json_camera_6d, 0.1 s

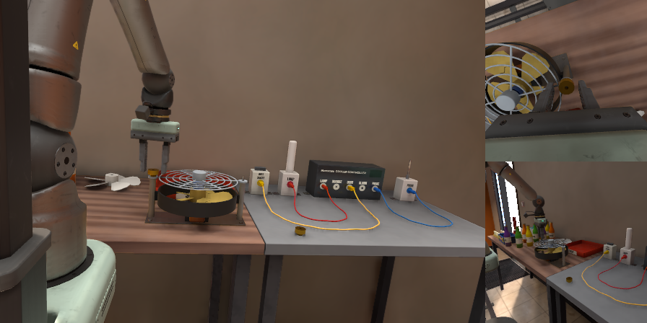R -228 16 859, -10 98 18, -99 -10 1, 42. Base. Camera 1130, 9 -98 -18
{"arm": {"position": [-0.228, 0.016, 0.859], "rotation": [-0.028, 0.175, -0.984, -0.995, -0.101, 0.011], "gripper": 0.042}, "base": [0.000, 0.000, 0.000]}

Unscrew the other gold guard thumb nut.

{"arm": {"position": [-0.229, 0.020, 0.860], "rotation": [-0.028, 0.176, -0.984, -0.995, -0.101, 0.010], "gripper": 0.042}, "base": [0.000, 0.000, 0.000]}
